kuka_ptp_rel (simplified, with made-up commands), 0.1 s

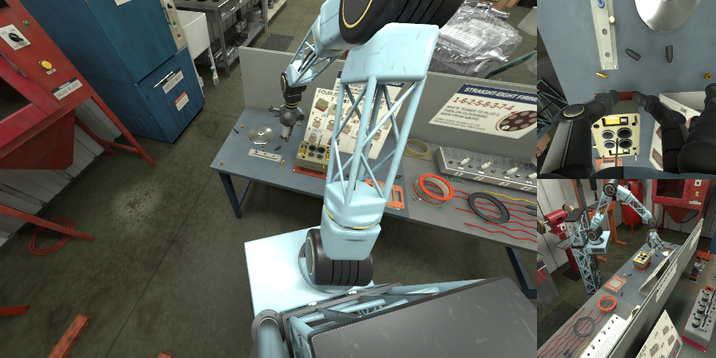R joints 14 24 11 112 -9 41 38, 661 -60 972, 4 -3 -100, 82 -57 5, 20, tips 0 -23 176, 30 124 157, 0 20 178, -30 124 157. Torso joints 475. Base. Camera 9 188 1613, 54 -12 -83, -22 -98 0

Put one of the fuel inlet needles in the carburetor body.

PTP_REL {A1 -0.73, A2 0.86, A3 0.75, A4 -0.60, A5 -0.89, A6 0.03, A7 -1.78}
GRIP(20.8)
